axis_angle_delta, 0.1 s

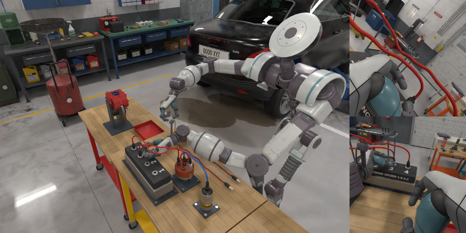R 672 -350 191, -3 39 -92, 100 8 0, 16, tips 24 33 133, 25 84 135, 9 54 92. L 924 -157 169, 85 -45 -28, -47 -88 -1, 16, tips 25 -33 133, 26 -84 135, 9 -54 93. Base. Camera 1147 843 1009, -33 -78 -52, -91 41 -4

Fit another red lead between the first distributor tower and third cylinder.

right position: 0.0 0.0 0.0; rotation: -0.97 0.24 -0.10 0.1; gripper: 1.6; thumb: 0.0 0.0 0.0; index: 0.0 0.0 0.0; middle: 0.0 0.0 0.0
left position: -3.8 1.0 3.6; rotation: -0.12 0.70 -0.71 1.4; gripper: 1.6; thumb: 0.0 0.0 0.0; index: 0.0 0.0 0.0; middle: 0.0 0.0 0.0
base: 0.0 0.0 0.0
